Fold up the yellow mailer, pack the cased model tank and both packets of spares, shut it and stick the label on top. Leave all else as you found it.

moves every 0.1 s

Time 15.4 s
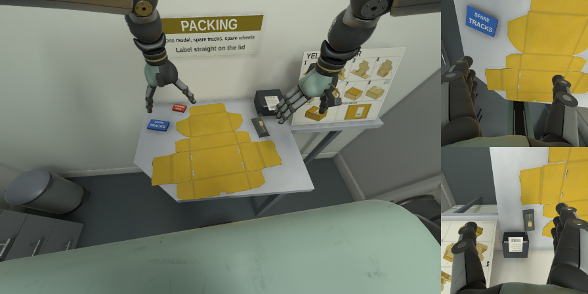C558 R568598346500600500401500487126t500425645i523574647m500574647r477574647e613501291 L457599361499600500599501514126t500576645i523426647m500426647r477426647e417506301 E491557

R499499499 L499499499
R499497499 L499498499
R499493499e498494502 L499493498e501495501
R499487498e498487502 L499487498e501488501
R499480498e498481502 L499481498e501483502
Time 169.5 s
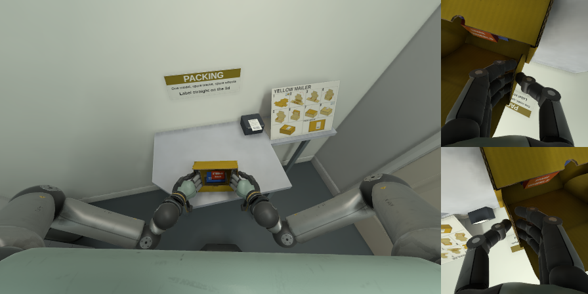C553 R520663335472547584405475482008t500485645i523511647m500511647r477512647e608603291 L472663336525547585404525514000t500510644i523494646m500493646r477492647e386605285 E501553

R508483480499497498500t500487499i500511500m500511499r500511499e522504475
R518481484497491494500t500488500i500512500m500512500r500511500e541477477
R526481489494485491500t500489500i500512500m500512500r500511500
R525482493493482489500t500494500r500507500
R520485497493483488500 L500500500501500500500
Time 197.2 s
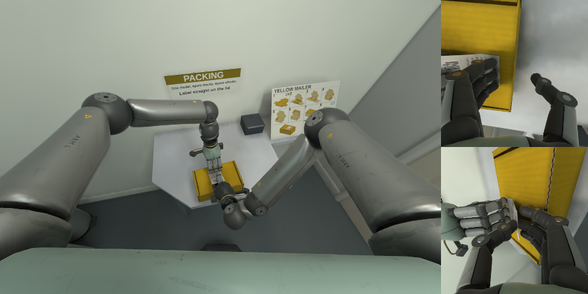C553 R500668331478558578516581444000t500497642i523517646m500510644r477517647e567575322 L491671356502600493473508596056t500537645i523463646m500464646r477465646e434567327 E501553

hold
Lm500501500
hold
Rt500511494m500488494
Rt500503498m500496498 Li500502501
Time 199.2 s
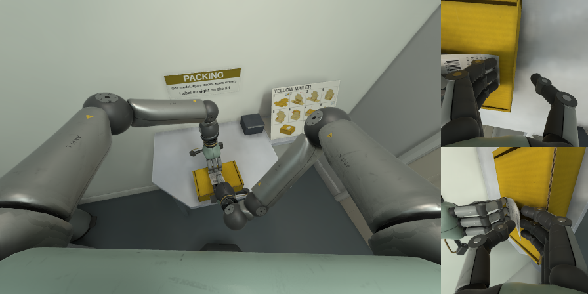C553 R500668330478558578516581444005t500493642i523519646m500515645r477517647e567575322 L491671356502600491473509596056t500537645i523463647m500463647r477464647e435567327 E501553

R502501495m500498499
R502501494m500498498 L499508499
Ri500508502
R501501494i500509502m500497498 Lr500499500
hold
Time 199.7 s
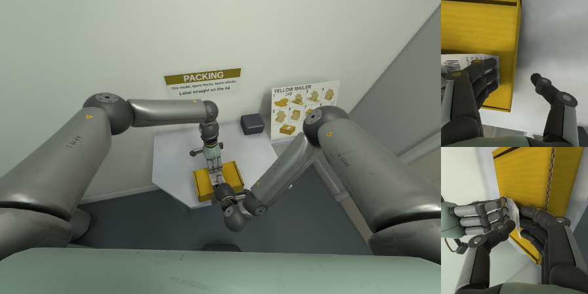C553 R500668330478558578516581444004t500493642i523519646m500515645r477517647e566574322 L491671356502600491473509596057t500537645i523463646m500463647r477464647e434567327 E501553

Ri500510501 Li500505500m500504500
R501501496
Ri500511501 Li500506501r500499501
Lm500505501
R501501496i500512502 Lr500499501
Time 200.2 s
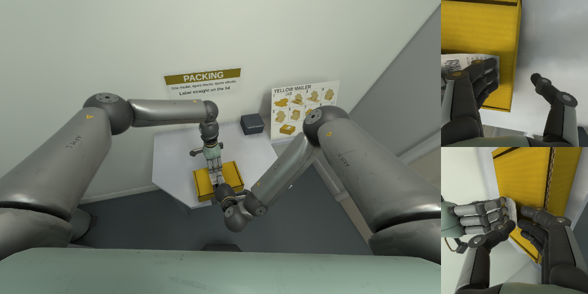C553 R500668329478558578516581444002t500493642i523519646m500513643r477517647e566574322 L491671356502600491473509596056t500537645i523463647m500463647r477464647e435567327 E501553

R501501496m500500501 Lm500505500
R501501495i500512502m500499501 Li500506500
R501502495
R501502495i500513501m500498500
R501502496
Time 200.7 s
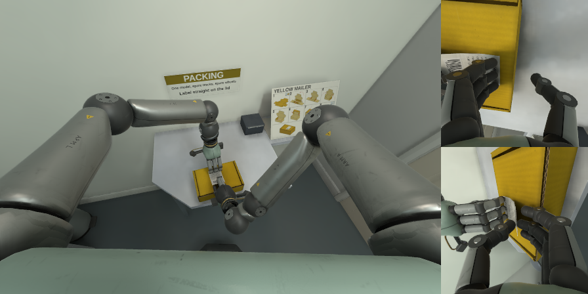C553 R501668328478558578516581444001t500493642i523520646m500511644r477517647e565573323 L491671356502600491473509596055t500537645i523464647m500464647r477465647e435568327 E501553

hold
Ri500512502
hold
Ri500511502 Lr500497500
R500502499i500511502
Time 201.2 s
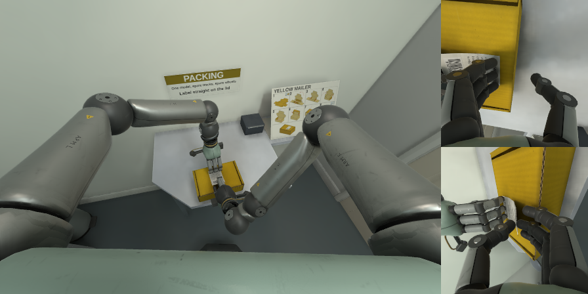C553 R501668328478559578516581444000t500493642i523522646m500511644r477517647e566573323 L491671356502600491473509596055t500537645i523464647m500464647r477464647e435568327 E501553

R501502495
R503502489
R508500478e496501500
R515497469i500510502e498504499 L498507500m500503500
R527492477500501501500t500498501i500502501m500501501e507499500 L498500500
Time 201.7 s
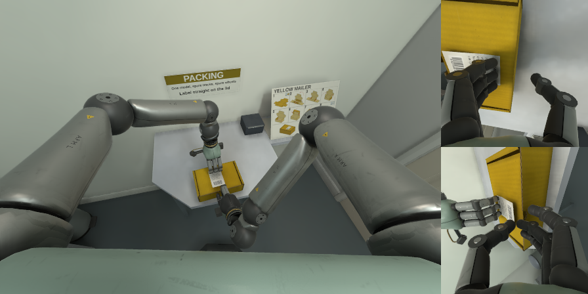C553 R506667317478559578516581444000t500493642i523531648m500511644r477517647e564574322 L491671356502600491473509596054t500537645i523465646m500465646r477462647e435568327 E501553

R540490490t500492502i500492500m500503502e518491501 L499493499r500500501
R548489502t500491502i500490499m500504502r500499500e525486500 L502491492507500502500i500503500m500500501r500501500
R551488507i500491499e526488498 L505493483511499503500i500498500m500498500r500502500
R551488509500501499500t500495501i500494499e527493497 L504500484509500502500i500496500m500497500
R551488510i500495500m500502501e531501494 L502507493i500496500
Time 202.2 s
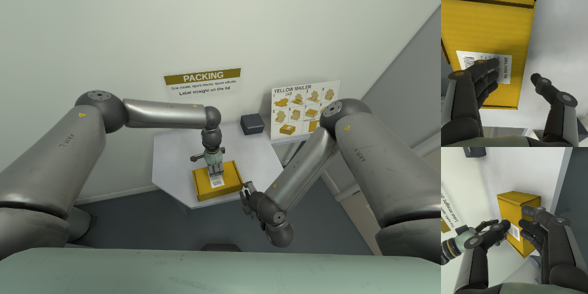C553 R531661319477559577516581443013t500484644i523520647m500515646r477516647e574569322 L492670351499600503473496596055t500537645i523466647m500465647r477463647e431566327 E501553

R539492509i500496500e526506493 L500509499500500500500i500497500
R519496505m500501500e516506495 L500506500
Re506503498 L499502500
R500500501 L499495500i500498500
L501491494503500501500i500497500r500501500
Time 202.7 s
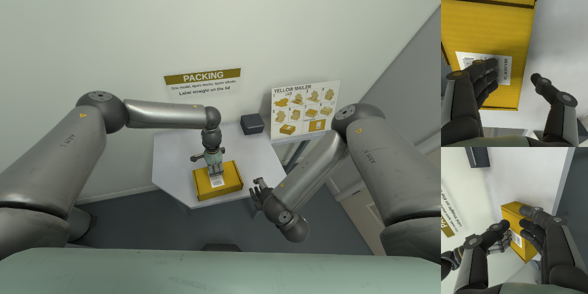C553 R539660321478559578516581443015t500483645i523517647m500516646r477516647e582570319 L492669351499600503473497596056t500537645i523464646m500464647r477464647e432566326 E501553

L504492483508500502500i500499500
L504499482509500502500
L502507490
L500509498
L499506500
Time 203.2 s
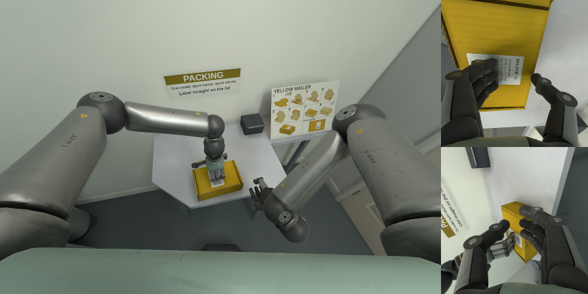C553 R539660321478559578515581443015t500483645i523517647m500516646r477516647e582571320 L493670347497599512473488596055t500537645i523464646m500464646r477464646e431567327 E501553

L499501500
R499500499 L499494499i500500501
L501491494
L504494486
L504501484
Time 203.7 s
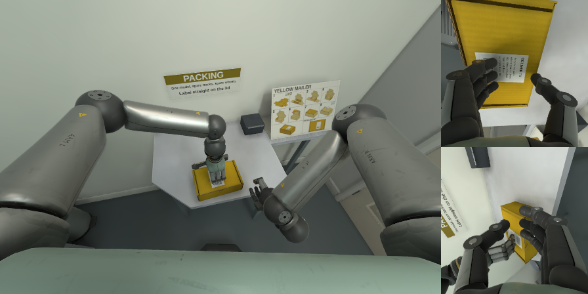C553 R539660321478559578516581443015t500483645i523517647m500516646r477516647e582571319 L494668343497599512473488596056t500537645i523464647m500464647r477464647e431566326 E501553

L502509491
L500510498
hold
L499500500
L499493500
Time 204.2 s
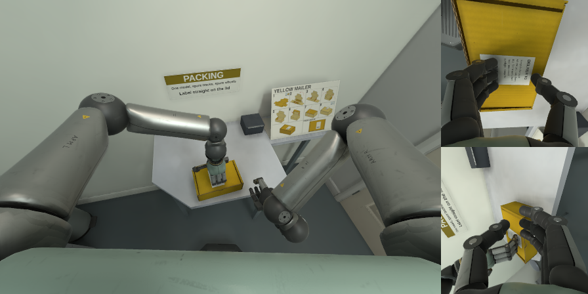C553 R539660321478559578515581443015t500483645i523517647m500516646r477516647e582571320 L494670342497599511473488596056t500537645i523464647m500464647r477464647e432567326 E501553

L501490496
L503494487e504495501
L504502484e506502500
L502509492e506505500
L500510498e502508499
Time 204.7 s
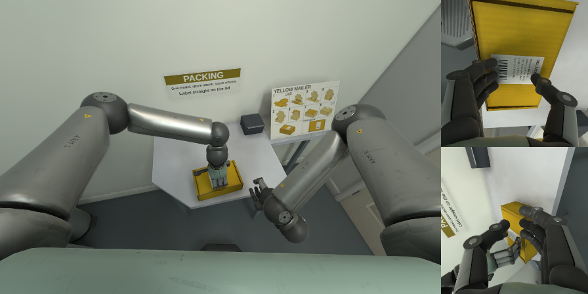C553 R539660321478559578515581443015t500483645i523517647m500516646r477516647e582571320 L496670338497599512473488596055t500537645i523464646m500464646r477464647e433567327 E501553

L499505500500499500500e500506499
Le502501500
L499503500501500500500
Lr500499500
hold
hold
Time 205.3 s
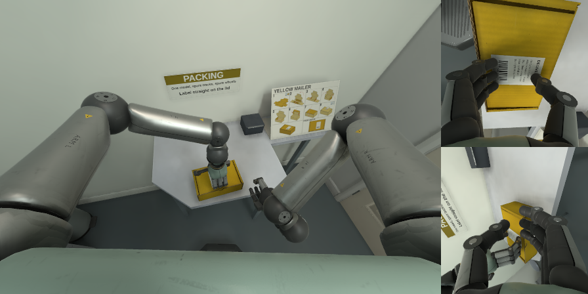C553 R539660321478559578515581443015t500483645i523517647m500516646r477516647e582571320 L496670338496599511473488596055t500537645i523464646m500464646r477464646e434567327 E501553

hold
Li500499501
R498499499
hold
Lm500500501
R499499498 Lr500499501
hold
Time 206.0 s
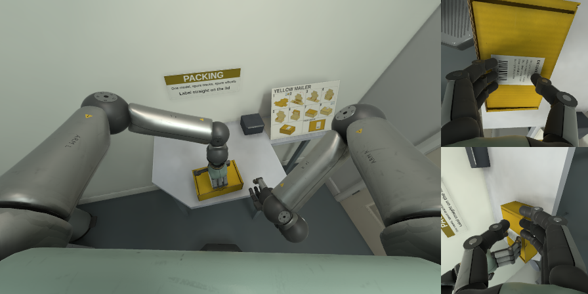C553 R539660321478559578516581443015t500483645i523517647m500516646r477516647e582571320 L496670338496599511473488596055t500537645i523464646m500464647r477464647e434567327 E501553

R499499499t500498500i500501499m500502500r500501499 L499502500
Rt500494500i500505499m500505500r500505499 L498495499
Rt500491500i500508500m500509500r500508500 L496487498i500499500
Rt500489500i500510500m500511500r500511500 L487479494501498500500e488479501
Rt500488500i500511500m500512500r500512500 L474474489501497500500m500500499r500501499e478473499
